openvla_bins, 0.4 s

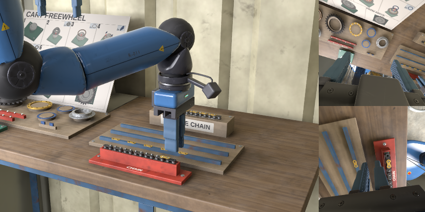R 32 78 921, 0 95 31, -46 28 -85, 16. L -266 -251 1163, 0 95 31, 95 10 -29, 94. Base. Camera 420, 0 -95 -31

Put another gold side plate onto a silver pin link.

143 132 158 128 127 128 43 128 128 128 128 128 128 255 128 128 128
